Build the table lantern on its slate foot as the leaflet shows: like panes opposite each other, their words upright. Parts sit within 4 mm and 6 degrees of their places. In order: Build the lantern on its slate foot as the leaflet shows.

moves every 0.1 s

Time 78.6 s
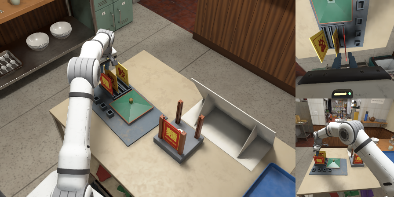C549 R441760517486598515425500434022e444669421

hold
hold
R500507500
R500516500
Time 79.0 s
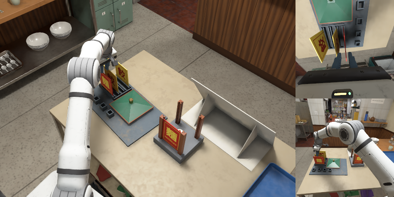C549 R441760517486598516425500434022e444669421

R500524500
R500526500500501500500
R500523499
R500518500
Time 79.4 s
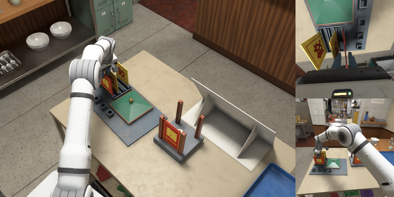C549 R441769517486598515425499434022e444674423

R500509500
hold
hold
R500500500500500500478
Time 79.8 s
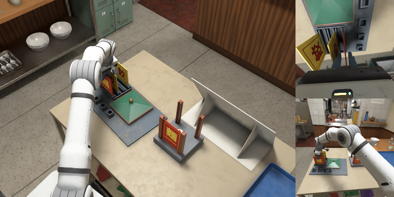C549 R441773517486598516425500434022e444675424

R500500500
hold
hold
hold
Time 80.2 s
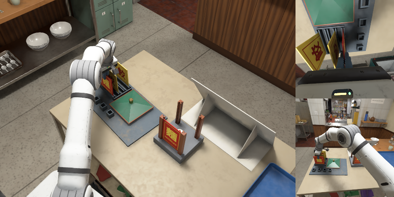C549 R441773517486598516425500434003e444675424

hold
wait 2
R500494500
R500487500
R500476500
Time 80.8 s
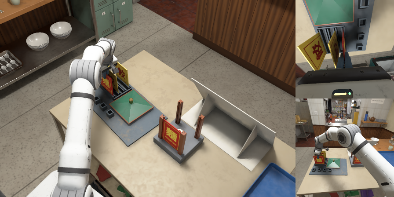C549 R441771517486598516425500434002e444674423

R500471499
R500473500
R499481500
R499490500
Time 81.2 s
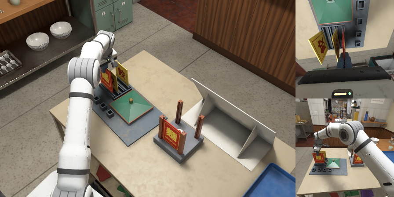C549 R441761517486598516425500434002e444669421

hold
hold
hold
R505497494
R510494487
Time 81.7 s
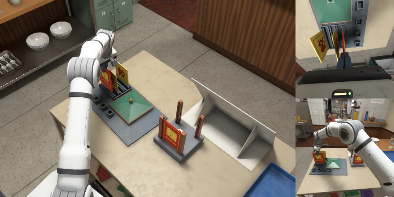C549 R442760516486598515425499434002e444668420

R520487476500499500500
R527483467
R532480462
R534479460499499500500
